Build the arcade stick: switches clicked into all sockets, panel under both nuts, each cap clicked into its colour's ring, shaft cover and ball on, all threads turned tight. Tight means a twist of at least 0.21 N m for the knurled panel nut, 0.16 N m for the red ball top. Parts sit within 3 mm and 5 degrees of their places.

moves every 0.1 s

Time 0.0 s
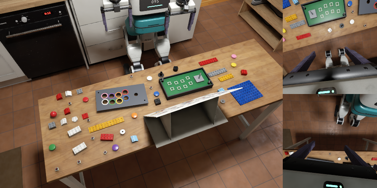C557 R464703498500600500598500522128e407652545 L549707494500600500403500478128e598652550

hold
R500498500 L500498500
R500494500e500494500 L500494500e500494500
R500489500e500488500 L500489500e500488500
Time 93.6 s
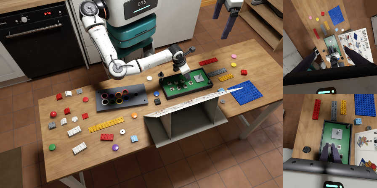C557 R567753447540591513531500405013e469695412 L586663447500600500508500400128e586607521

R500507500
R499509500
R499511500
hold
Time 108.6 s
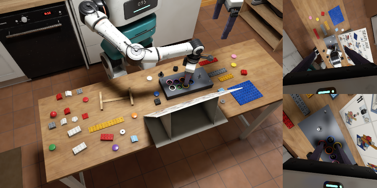C557 R564752439500600500468500405054e490680422 L586663447500600500508500400128e586607521

R498494499
R494482498500499500500
R483475495500496500485
R467478489500492500500
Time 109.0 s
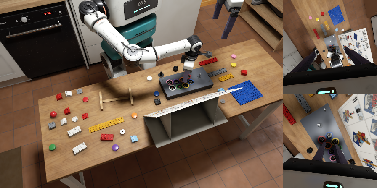C557 R558744437501600500472500404038e487678418 L586663447500600500508500400128e586607521

R453488484500488500500
R445496481500484501500
R442502479500482501500e447505471
R442504476501481501500
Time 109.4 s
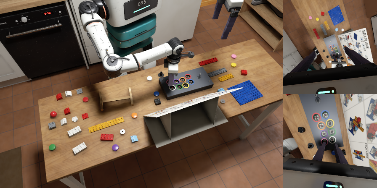C557 R534743428502600499496499400038e466678403 L586663447500600500508500400128e586607521

R444505471501481501500
R446505468500481501500
R448505465500481502500
R451504462500481502500
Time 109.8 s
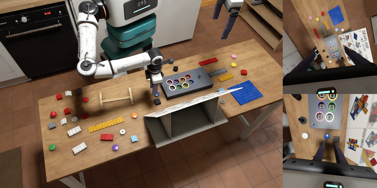C557 R511744413501600499525499403038e440677396 L586663447500600500508500400128e586607521

R453504460501481501500
R454505458501481501500
R458504456500481501500
R461504453499481501500
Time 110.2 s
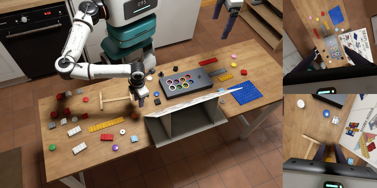C557 R491746394500600500552500415038e418674397 L586663447500600500508500400128e586607521

R464504450499481500500
R466504448500481500500
R470505448500482501500
R474508451499485501500
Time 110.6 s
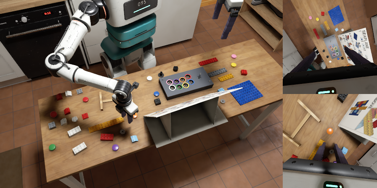C557 R477749371500600501573500432038e408672399 L586663447500600500508500400128e586607521

R480511461499488500500
R487514474499492500500
R493512486499496501500
R498506495
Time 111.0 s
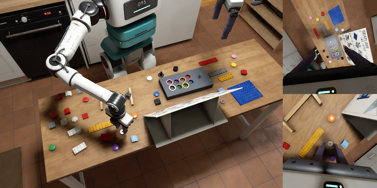C557 R472754361500600500580500440038e408673400 L586663447500600500508500400128e586607521

hold
hold
hold
R501507500
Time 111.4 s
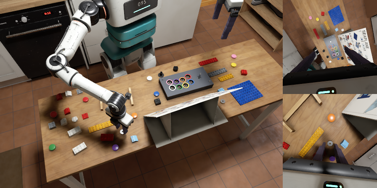C557 R472754361500600500580500440038e409673400 L586663447500600500508500400128e586607521

R502514500
R501516501
R500515500
R500511500
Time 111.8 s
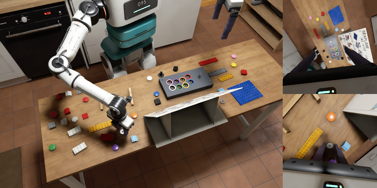C557 R472761361500600500580500439038e410676400 L586663447500600500508500400128e586607521

R500507500
hold
hold
R500500500500500500462
hold
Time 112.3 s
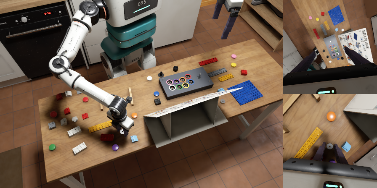C557 R472762361500600500580500440038e410677400 L586663447500600500508500400128e586607521

hold
hold
hold
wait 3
R500484500e497489499
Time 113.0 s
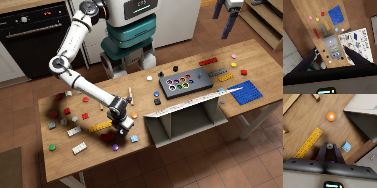C557 R472761362500600500580500440027e410677400 L586663447500600500508500400128e586607521

R501469501500499500500e495485499
R505465508500496500500
R510468516500492500500
R520476528501486500500
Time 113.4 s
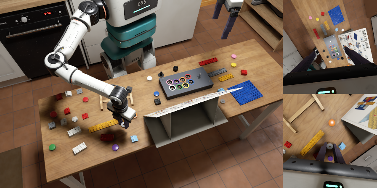C557 R476746366500600499585499447027e408671399 L586663447500600500508500400128e586607521

R528485540501481500500
R533492546500477500500
R534496548500474500500
R534498549501473500500
